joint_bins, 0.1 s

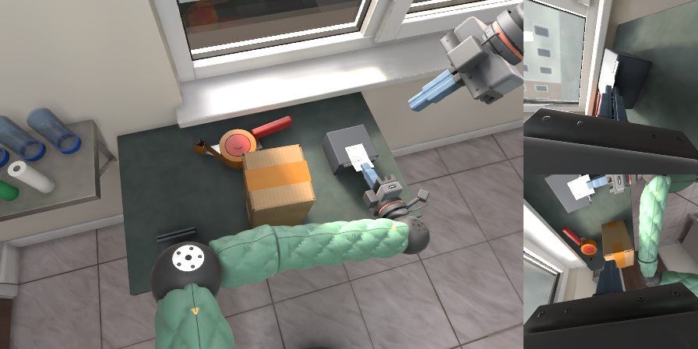R joints 121 51 -117 111 -57 58 -37, 730 -167 412, 4 47 -88, -100 8 0, 0. L joints 68 7 -106 98 -10 -93 16, 754 -206 81, 97 0 -25, -25 0 -97, 0. Torso joints 695. Base. Camera 506 178 805, 38 -13 -91, -27 -96 3

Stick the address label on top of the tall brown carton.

128 128 128 128 128 128 128 0 129 128 129 131 129 126 126 1 128 128 128 128
